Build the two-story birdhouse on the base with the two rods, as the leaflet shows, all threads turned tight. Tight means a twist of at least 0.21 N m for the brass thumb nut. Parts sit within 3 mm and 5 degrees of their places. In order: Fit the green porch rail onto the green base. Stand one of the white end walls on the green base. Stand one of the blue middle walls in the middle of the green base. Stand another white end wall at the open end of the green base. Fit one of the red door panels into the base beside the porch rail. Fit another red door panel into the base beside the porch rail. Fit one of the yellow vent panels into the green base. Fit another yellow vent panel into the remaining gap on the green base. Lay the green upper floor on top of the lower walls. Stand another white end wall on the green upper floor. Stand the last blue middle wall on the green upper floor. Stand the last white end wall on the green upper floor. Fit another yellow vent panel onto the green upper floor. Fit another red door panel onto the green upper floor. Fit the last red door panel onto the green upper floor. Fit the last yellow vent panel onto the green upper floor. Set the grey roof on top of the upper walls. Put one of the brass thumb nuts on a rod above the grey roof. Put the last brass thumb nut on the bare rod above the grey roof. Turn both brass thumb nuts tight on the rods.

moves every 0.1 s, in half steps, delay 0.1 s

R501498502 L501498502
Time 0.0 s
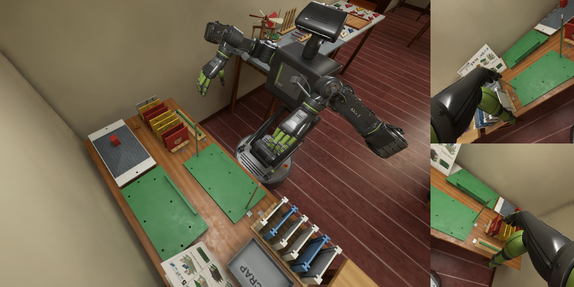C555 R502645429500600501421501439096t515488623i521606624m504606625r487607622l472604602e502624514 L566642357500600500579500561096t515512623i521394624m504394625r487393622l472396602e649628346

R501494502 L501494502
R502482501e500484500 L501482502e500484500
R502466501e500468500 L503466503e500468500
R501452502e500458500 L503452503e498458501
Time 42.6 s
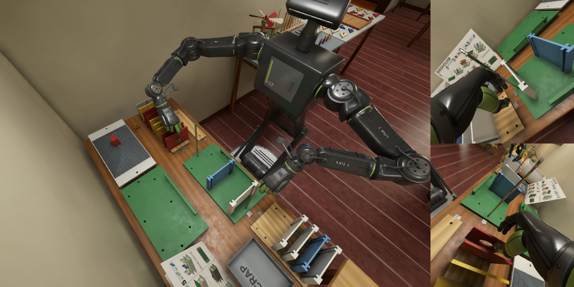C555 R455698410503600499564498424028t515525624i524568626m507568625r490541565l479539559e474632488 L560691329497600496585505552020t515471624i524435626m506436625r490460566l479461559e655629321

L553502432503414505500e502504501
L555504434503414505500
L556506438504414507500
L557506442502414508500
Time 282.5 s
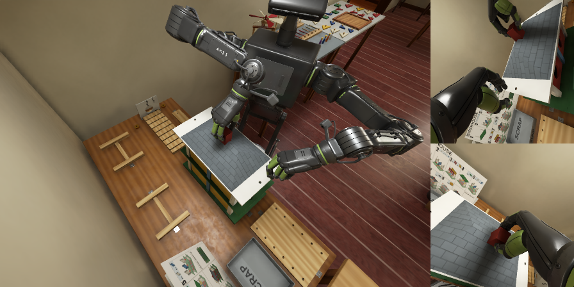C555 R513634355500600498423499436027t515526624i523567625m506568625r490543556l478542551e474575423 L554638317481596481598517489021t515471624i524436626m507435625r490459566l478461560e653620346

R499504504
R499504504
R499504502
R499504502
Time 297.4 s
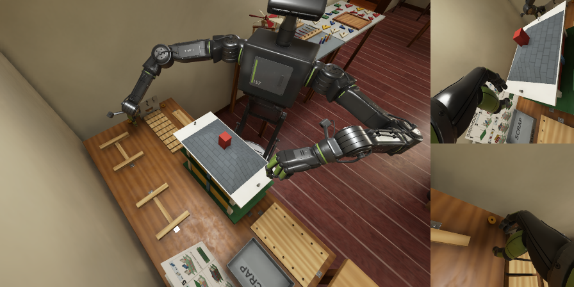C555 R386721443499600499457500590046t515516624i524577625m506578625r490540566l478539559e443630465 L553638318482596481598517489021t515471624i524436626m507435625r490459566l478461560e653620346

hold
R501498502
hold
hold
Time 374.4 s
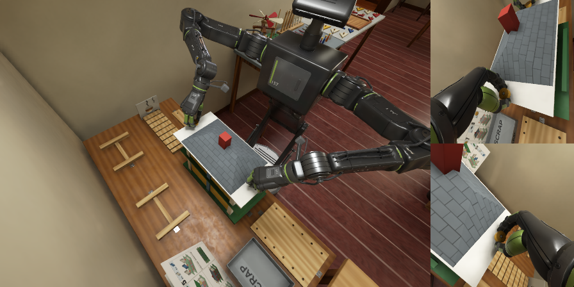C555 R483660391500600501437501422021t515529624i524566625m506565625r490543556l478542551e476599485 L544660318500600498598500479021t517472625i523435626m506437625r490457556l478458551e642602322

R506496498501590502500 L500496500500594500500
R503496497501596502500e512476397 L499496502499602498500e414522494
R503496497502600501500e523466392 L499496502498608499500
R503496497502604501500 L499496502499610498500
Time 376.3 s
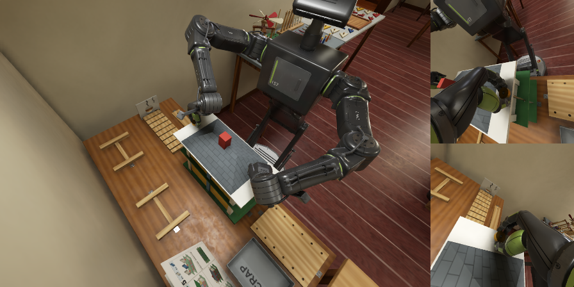C555 R483660390500600502451499587021t516529624i524566626m506564625r490543556l478542551e488588439 L544660319499600498474498403021t515470624i524434626m506435626r490457556l478458551e602611325

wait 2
R499494504497498503500t501507498i499496499m500498499 L501496502499498498500t500493498i499505499m500504499
R499496504495492503500t501500500i500501500m499500500 L501496502501494496500t500499500i500500501m500501500
R499496504496484501500t500498500i500502500m499502500 L501496502501486496500t500502500i500498500m500498500
R501496504498474501500t500497500i500505500m500505500 L501498502499472498500t500504500i500496499m500496499
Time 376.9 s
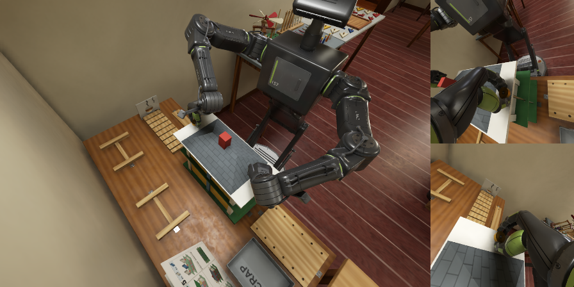C555 R483660390499600500450499586022t516528624i523566626m506564625r490543556l478542551e488588440 L544660318499600499475498403022t515470624i524433626m506434626r490457556l478458551e602611325

R501498504500444500500t500495500i500505500m500507500r500499502l500499501 L501498502498440501500t500508500i500494499m500494499r500501502l500501501e551498482
R503498503501412502500t499495500r500498504l501498505 L503496503498410501500t500506500i499494500r500502505l501502505
R505498503501398502500t499497500m500503500r500499503l500499503e486482555 L505494503500396500500i499498500r500501504l500501504e602492479
R505498503501396502500r500499507l501498503 L505496505500390500500i499502500r501503504l501502504
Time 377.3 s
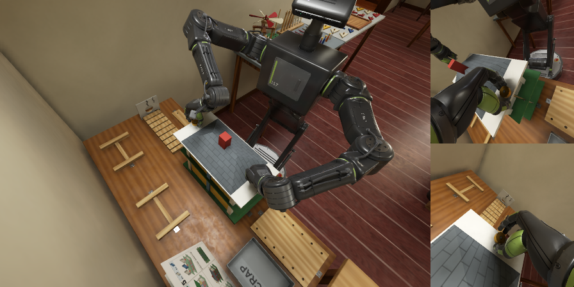C555 R483660391499600499419499558034t516522625i523571626m506571625r490542558l478541553e486585446 L543660318500600498518498402035t515477625i524426625m506428625r490458558l478459552e613611322

R503498503501396502500l501498503 L503498503500390500500r500502504l500501504e602484496
R501500504500398500500 L501498504501394502500l501501504
R499500504500408500500r500500502e479512586 L499498504501402502500m500501500r500500502e569468509
R499500502501418502500l500500501 L499498504501414502500r500500502e547456513
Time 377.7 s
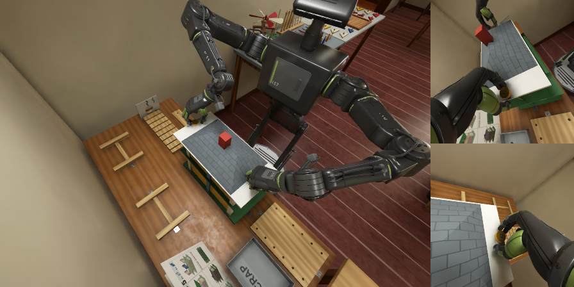C555 R484660391499600499401499484036t515521624i523572626m506572625r490540565l479538557e482584463 L544660318501600498584498445035t515478624i523428625m506428625r490460564l478461558e635607320

R499498502501424502500t500501500 L501496504501422502500l500500501
R499498502500430500500l500501501 L503498503501426502500
R499498502500434500500 L501500504502430499500r500499501
R501498502500434500500l501501501e497520550 L501500504502432499500e491478506
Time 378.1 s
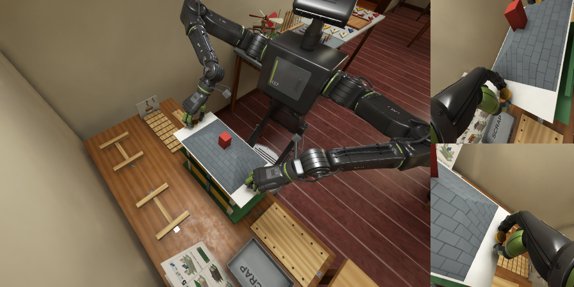C555 R483660391498600500423499437035t515522624i523572626m506572625r490540566l478538558e479589479 L544660318500600498600500496035t515478624i523428625m506428625r490460565l479461559e643598323

R501498502501432502500 L502500501500430500500e487504497
R501498502501432502500 L502498499498428501500e481516492
R500498500500432500500 L502498499498426501500
R500498500498432501500e490544515 L502498499500428500500
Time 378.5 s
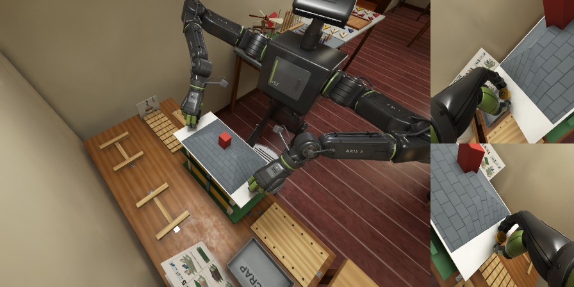C555 R483660391498600500463499407035t515522624i523572626m506572625r490541566l479539559e478592488 L544660318501600499589500546035t515478624i523428625m506428625r490460566l478461560e640597323

R499496502499432502500 L501498502500430500500
R497500505501432502500 L501498502500428500500
R501498502501426502500 L501498504500424500500
R502498501501422502500 L502498501500420500500
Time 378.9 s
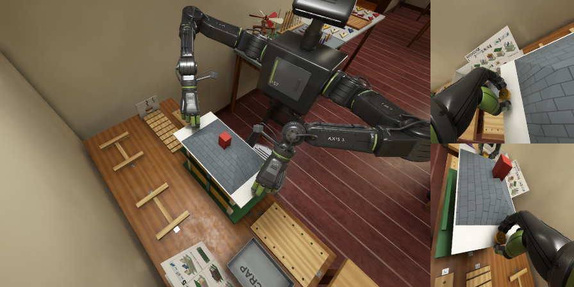C555 R483660391499600499519500402035t515522624i523572626m506572625r490541566l479539559e476601490 L544660318500600499547501588035t515478624i523428625m506428625r490460566l478461560e629594323

R502498501501414502500 L502498501500412500500e415488516
R502498499501404502500 L502498501500402500500
R502498499501398502500 L502496501500394500500
R502498499502396501500e501510401 L502498501499392498500e413500529
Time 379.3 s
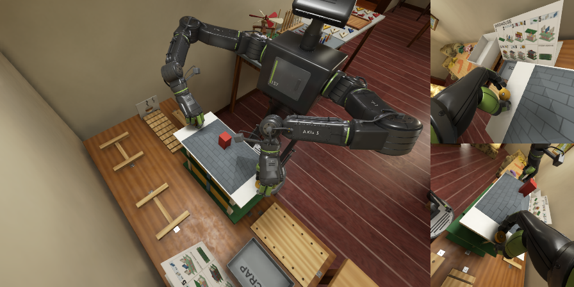C555 R483660391499600499574501433035t515522624i523572626m506572625r490541566l479539559e474607479 L544659318500600499482501598035t515478624i523428625m506428625r490460566l478461560e612592326

R504498499502396501500 L502498501499400498500e424494532
R504496499501394502500 L502496501498418501500e440488532
R504498501501402504500 L503498503500440500500
R504496501501418504500 L502496501500462500500
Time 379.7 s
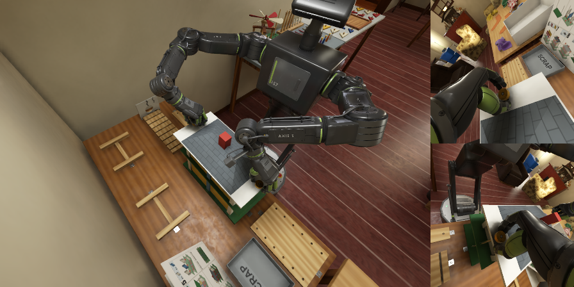C555 R482660390500600499600501504035t515522624i523572626m506572625r490541566l479539559e475609459 L544659318501600498421502562035t515478624i523428625m506428625r490460566l478461560e597591333

R502496501503440503500e519494445 L504498501501480502500
R502498501502462501500
R502498501501480502500 L502498501500498500500
hold
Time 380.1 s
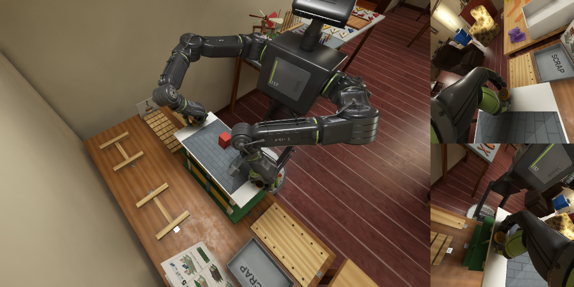C555 R483659390499600499587501549035t515522624i523572626m506572625r490541566l479539559e478608448 L544659319500600499411501545035t515478624i523428625m506428625r490460566l478461560e594592334

hold
hold
hold
hold
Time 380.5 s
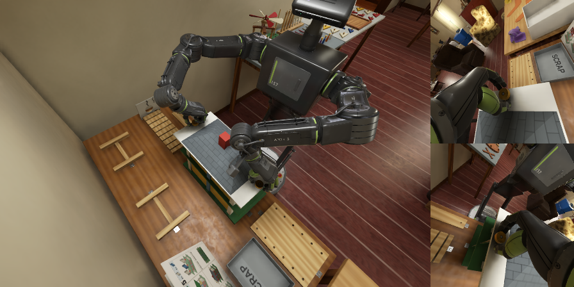C555 R483660390499600499585502552035t515522624i523572626m506572625r490541566l479539559e478608447 L544659319501600498411501545035t515478624i523428625m506428625r490460566l478461560e594592334

hold
R504500501
hold
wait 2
R502496501502504499500t500511500i500489500m501490501 L503498503498504501500t500489500i500511500m500511500
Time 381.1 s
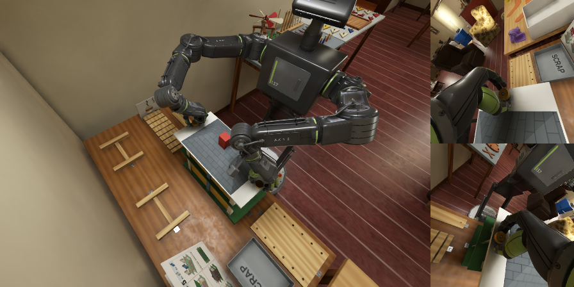C555 R483660390498600499586502552035t515522624i523572626m506572625r490541566l479539559e478608447 L544659319500600498411501545035t515478624i523428625m506428625r490460566l478461560e594592334

R502496499506508498500t500512500i500488500m501489501 L503496503499508502500t500488500i500512500m500512500
R502496499503512497500t500511500i500489500m500489500 L503496503501512502500t500491500i500509500m500508500
R502498499500522500500t501504498i499498498m499500498 L502498501500524500500t500497498i500500498m500500498r500500499e506490500
R502500501499550502500t501510496i499496497m499498497r500500497l500500498 L501500502500558500500t500491497i499502498m499502497r500500497l501499498
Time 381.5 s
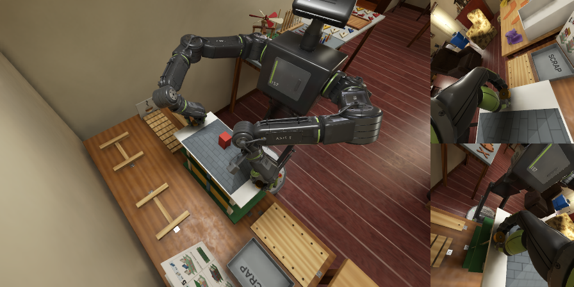C555 R483659390500600501589499545022t515527626i525565627m507565627r490541566l479539559e479608447 L544659319500600498414501552023t516473626i524435627m507435627r490460566l478461560e595591333

R502500501500578500500t502515495i498494497m500496497e482500558 L502500501500594500500t500486495i499504498m499504497
R503498503500592500500t502514496r500500497l501500497 L504498501500610500500t500488497r500500497l501499497e568476482
R503496503499594502500i499492498m500495498r500500497 L506498500498612501500t499489497i499506499m500507498r500500497
R505496503499594502500l501501498 L506498498498612501500t499488497i499507499l500500498
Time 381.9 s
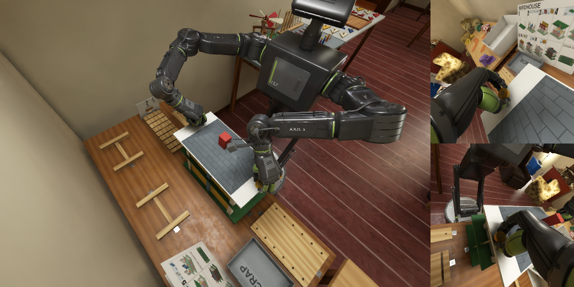C555 R483660390499600502599501489022t514529624i524566625m506565625r490540563l479539557e475608459 L544659319500600498467502594021t516471624i524434625m506434625r490459563l479460557e605587331

R505496503498594501500r500500497l500500498e494494586 L504498499499612498500i499507498r500500497l500500498e597506476
R505496503498594501500 L504498499499612498500l500500498
R505496503498592501500r500501497l500500498e505482573 L504498499500610500500i499506498r500499497l500499498e599526484
R506496500498584501500 L504498499501600502500
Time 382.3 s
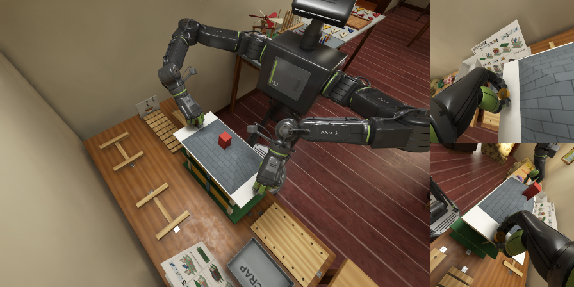C555 R483660390499600502569502427021t514529624i524565625m506565625r490540560l479540554e474607478 L544659319501600498548502587021t516471624i524435625m506434625r490460560l479460554e626588326

R506496500500574500500t504514496r500501497l500501498 L501498498501590502500r500499498l500499498
R506496500500564500500e510464524 L501498498500582500500e545522497
R506496500498550501500 L501496498500576500500t498489497i500505499r499499498l500499498
R506496500499540502500r500501499l500501499 L499496498501572502500t498490497i500504499m501505498e516534492
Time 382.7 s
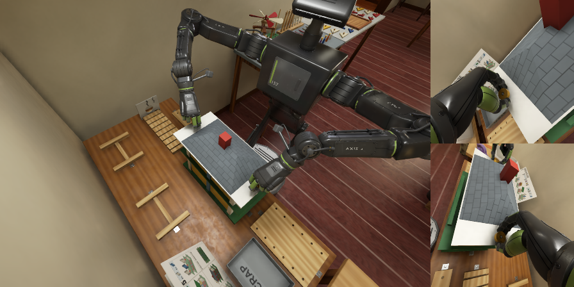C555 R483660391500600502527502404022t513528624i524565625m506565625r490541557l478541552e476601488 L544660319500600498589501545021t516471624i523436625m506435625r490459557l478459552e641593324

R506496500501534502500 L499496498501572502500t498489497e510560485
R506496500501524502500 L499494498498574501500t499486496r500499499e497578482
R506496498501516502500t506515496r499501499 L499494498498576501500t499484495i499503499e479580483
R506496498500510500500 L499494498500576500500t499485496e465568486
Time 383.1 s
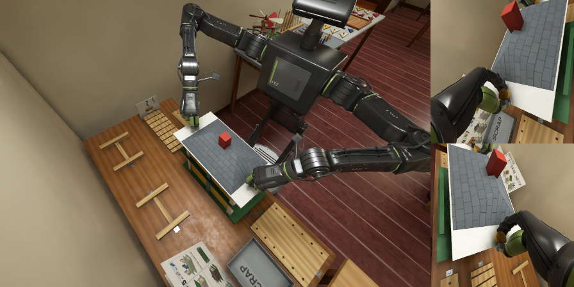C555 R483660391500600501500501400022t513528624i524565625m506565625r490542556l478541551e477597489 L544660319500600497599499486022t516473624i524437625m507435625r490457556l478458551e643604321

R506496498500504500500 L499494498500574500500
L499494498500564500500i499504499
L498494499501544502500t497485496
L498494501501526502500
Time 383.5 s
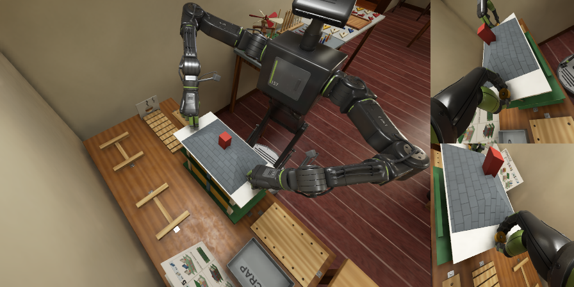C555 R483660391500600501496501400022t513528624i524565625m506565625r489543556l478542551e477596489 L544660319500600498580499440022t517472624i524436625m507435625r490457556l478458551e636614319

hold
hold
R504496501500496500500t506514497m500496499 L499496498502496499500t496487496
R502496501498492501500t503506499i499497500m500498500 L499498498502492499500t498494499i500502500m500502500
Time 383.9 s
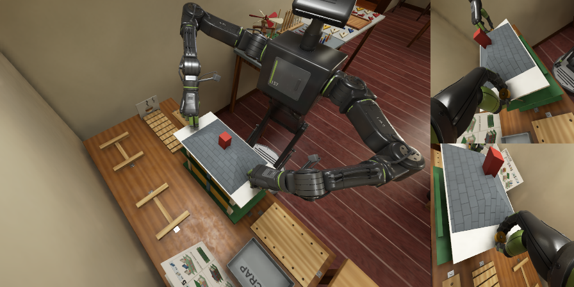C555 R483660391500600501497501400022t513528624i524565625m506565625r489543556l478542551e477596489 L544660319499600498576500435022t517472624i524436625m507435625r490457556l478458551e633615319

R502498501498484501500t500499500i500501500m500501500 L499498498502486499500t500501500i500499500m500499500
R502498501501474502500t499497500i500502500m500502500 L501498498500476500500t500503500i500497500m500498500
R500498500502452501500t500495500i500504500m500504500 L501498498499456498500t500504500i500495500m500496500
R500498500501432502500t500495500i500505500m500506500r500499502l500499501 L502498499501438498500t499505500i500495500m500494500r500501502l500501501e536476505
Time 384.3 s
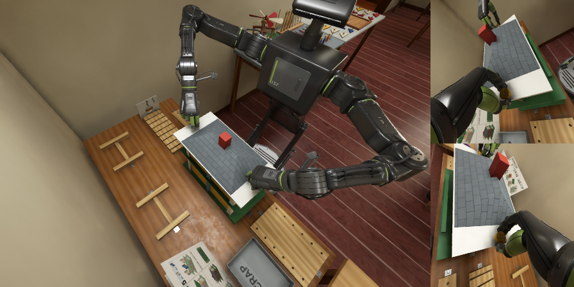C555 R483660391501600500507500400025t514527624i524567625m506567625r489543556l478542551e477599490 L544660318499600499582501443025t517474625i524434625m507434625r490457556l478458551e635615319

R501498502498424501500t501496500m500504500r500498506l500499503 L503498503502428499500t499503500i500496500r500502506l500500503
R501498502498420501500r500500505 L505498505500426500500t499502500r500500505l500501504
R501498502500418500500r500499503l501499506 L503498503500426500500t499500500m499499500r500501503l501502506
R502498499500416500500t501500500r500500502 L502498501500424500500t499500500r500500502e505470505
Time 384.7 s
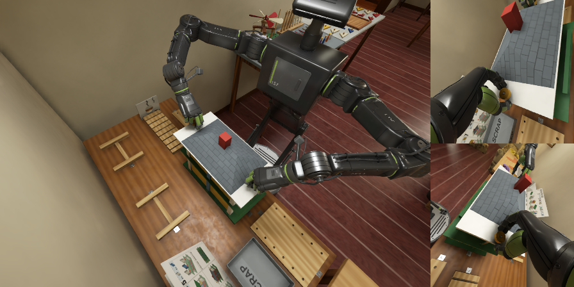C555 R482660391500600500558500418035t514522624i524572626m506572625r490541560l478541554e474605483 L544660318500600499599500490035t516478625i524428625m507428625r490459560l478459554e644610321

R502498499500414500500r500500502 L502498501502420499500r500500503l500500502
R502498499498412501500r500501503l500500502 L501498502502420499500r500500502l500500502e476466502
R502500499498406501500r500500502 L501498502499414498500r500500502
R502498501501400502500r500500502e519498398 L502496501499406498500r500500502
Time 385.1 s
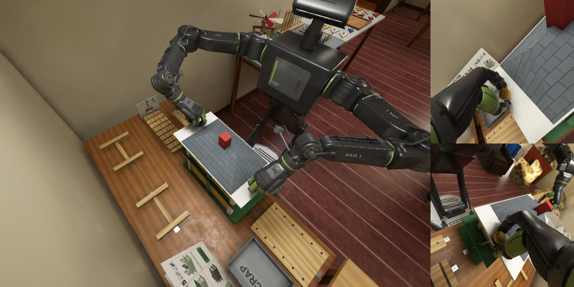C555 R483660390501600500598499478035t515522624i524572626m506572625r490542564l478540559e474609467 L544660318500600500585500553035t515478625i524428625m506428625r490459563l478460558e643604321

R501498502501406502500l501499501 L502498501500400500500r500500502
R502496501501422502500r500499501 L501498502500396500500
R503498503500444500500 L501498504499394498500r500501501e397482510
R501498504500468500500r500499501 L502496506499396498500
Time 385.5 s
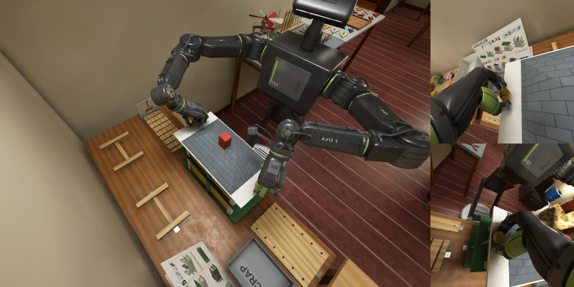C555 R483660390501600500591499541035t515522624i524572626m506572625r490541565l479539560e477609450 L544660318499600500526501597035t515478625i524428625m506428625r490459565l478461559e628599322

R499498504501484502500 L500496506501396498500e402490522
L500498506501396498500e405472533
L501498504501408498500e419464538
L501496504500426500500e438474533
